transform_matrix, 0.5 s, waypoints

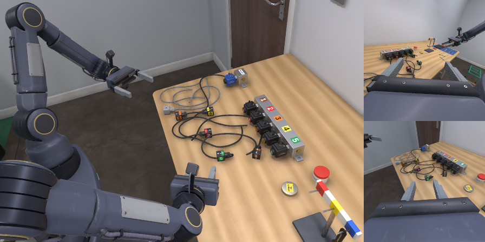R 489 -200 203, 53 74 -41, 81 -58 0, 46. L 435 234 232, 52 -85 -9, -84 -53 11, 110. Camera 351 -639 835, 17 70 -69, 92 -37 -15
right matrix: 0.244 0.813 0.529 0.489 0.334 -0.583 0.741 -0.200 0.910 -0.004 -0.414 0.203; gripper: 0.046
left matrix: 0.138 -0.842 0.521 0.435 -0.016 -0.528 -0.849 0.234 0.990 0.109 -0.087 0.232; gripper: 0.110

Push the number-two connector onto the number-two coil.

right matrix: 0.237 0.942 0.238 0.602 0.668 -0.336 0.664 -0.067 0.705 0.001 -0.709 0.092
left matrix: 0.137 -0.843 0.521 0.435 -0.016 -0.527 -0.849 0.234 0.990 0.108 -0.086 0.232
